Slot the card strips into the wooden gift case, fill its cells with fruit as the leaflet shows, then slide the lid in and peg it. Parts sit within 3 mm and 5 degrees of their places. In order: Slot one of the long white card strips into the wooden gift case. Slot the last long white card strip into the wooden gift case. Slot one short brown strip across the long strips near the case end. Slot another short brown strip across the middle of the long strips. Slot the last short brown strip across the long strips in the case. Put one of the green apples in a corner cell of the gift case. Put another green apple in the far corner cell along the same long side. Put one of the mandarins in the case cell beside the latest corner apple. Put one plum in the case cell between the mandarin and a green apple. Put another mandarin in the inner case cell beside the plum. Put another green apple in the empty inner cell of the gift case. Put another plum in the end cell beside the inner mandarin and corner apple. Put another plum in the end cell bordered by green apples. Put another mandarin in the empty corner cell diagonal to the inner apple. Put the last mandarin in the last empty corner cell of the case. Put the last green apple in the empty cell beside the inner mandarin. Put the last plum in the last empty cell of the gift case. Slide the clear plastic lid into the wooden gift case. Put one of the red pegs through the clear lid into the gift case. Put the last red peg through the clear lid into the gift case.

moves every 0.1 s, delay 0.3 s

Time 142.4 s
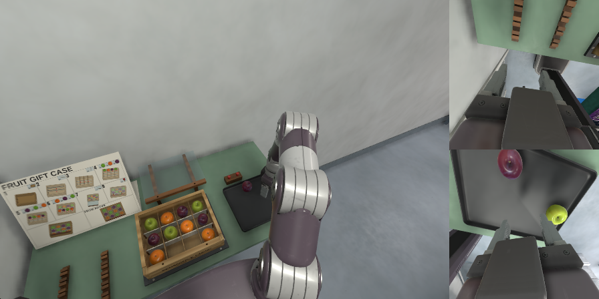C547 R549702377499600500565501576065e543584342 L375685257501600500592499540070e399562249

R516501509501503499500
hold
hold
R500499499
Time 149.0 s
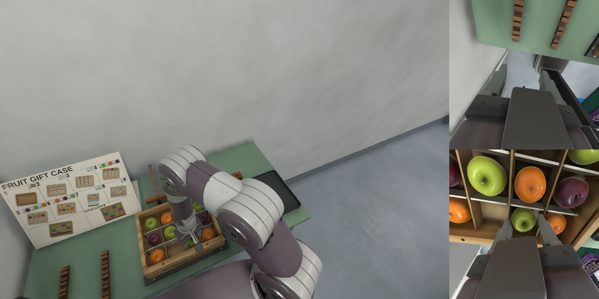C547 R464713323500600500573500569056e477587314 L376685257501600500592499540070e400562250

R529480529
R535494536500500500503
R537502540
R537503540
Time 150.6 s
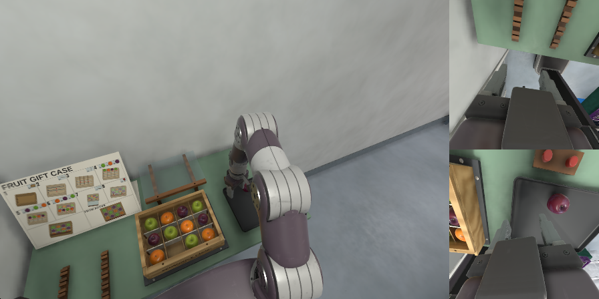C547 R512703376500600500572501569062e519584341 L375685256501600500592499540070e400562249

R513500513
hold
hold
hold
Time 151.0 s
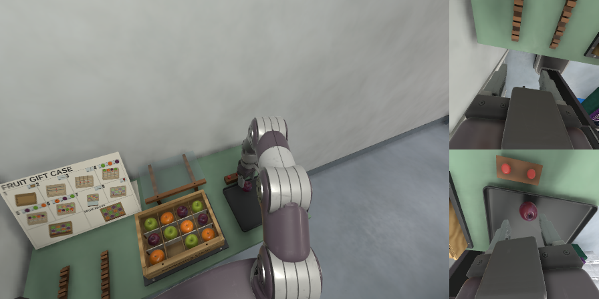C547 R524704389500600499572501569062e526591346 L375685256501600500592499540070e399562249

hold
hold
R499500500
hold
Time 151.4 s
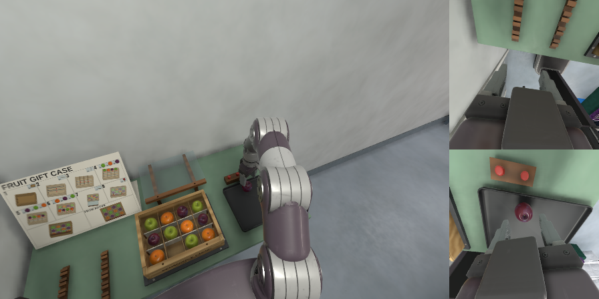C547 R525704390500600500572500569062e527591346 L375685256501600500592499540070e400562249

R500499499
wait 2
R500511499
R501522499
R501527499
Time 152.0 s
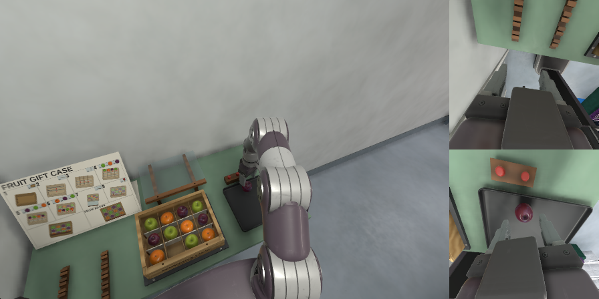C547 R525704391500600500572500569062e527591346 L375685256501600500592499540070e400562249

R501524500
R500515499
hold
hold
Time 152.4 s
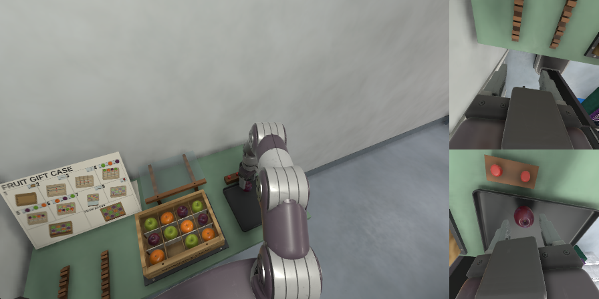C547 R525711391500600500572500569062e527597348 L375685256501600500592499540070e400562249

R501499499500500500497
hold
R501499499500500500497
R500499499
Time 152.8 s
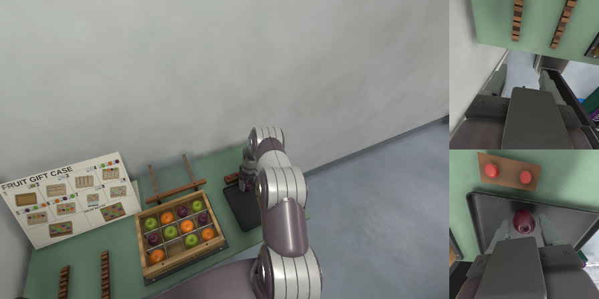C547 R525715390500600500572500569062e527601349 L375685256501600500592499540070e400562249

R500499499500500500497
hold
R501499499500500500497
hold
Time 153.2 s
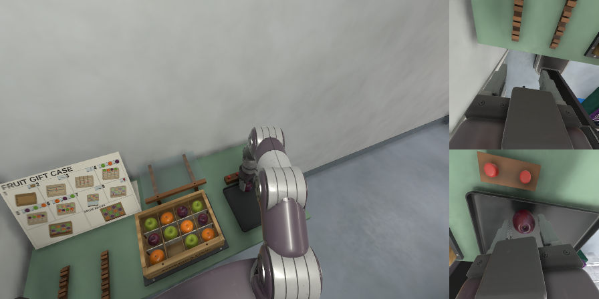C547 R525715390500600500572500569058e527601349 L375685256501600500592499540070e400562249

R500499500500500500497
hold
R500499499501500500497
hold
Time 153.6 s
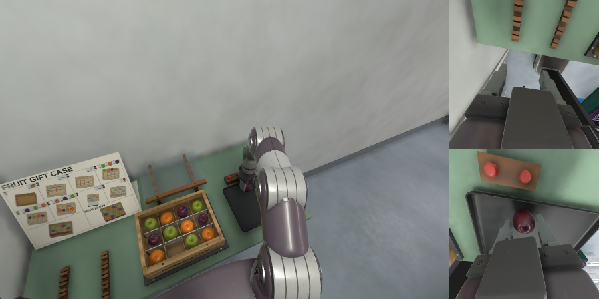C547 R525715390500600500572500569052e527601349 L375685256501600500592499540070e400562249

R501499499500500500497
hold
hold
R500499499500500500497
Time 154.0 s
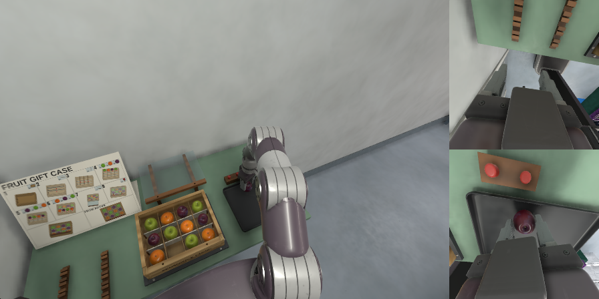C547 R525715390500600501572499569046e527601349 L375685256501600500592499540070e400562249

hold
hold
hold
R500486499
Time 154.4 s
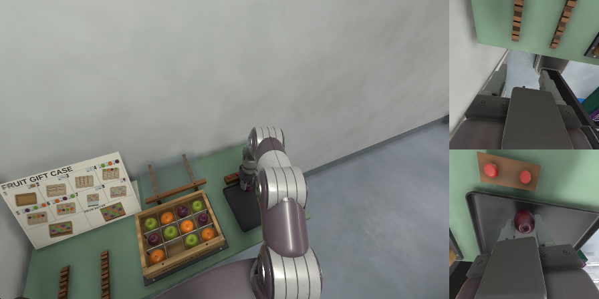C547 R525715390500600500572500569044e527601349 L375685256501600500592499540070e400562249

R500472499
R499458498
R495453493
R484459483
R473471473
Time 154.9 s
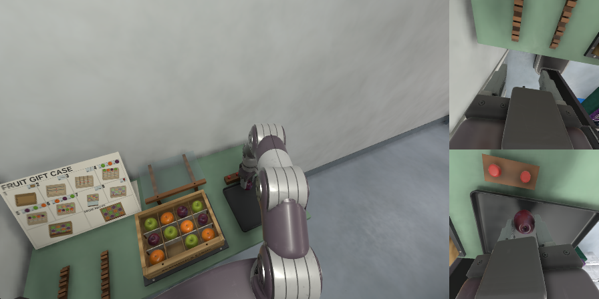C547 R525710390501600500572499569044e527596347 L375685256501600500592499540070e400562249

R465486465
R462495462
R461499461
R461499460
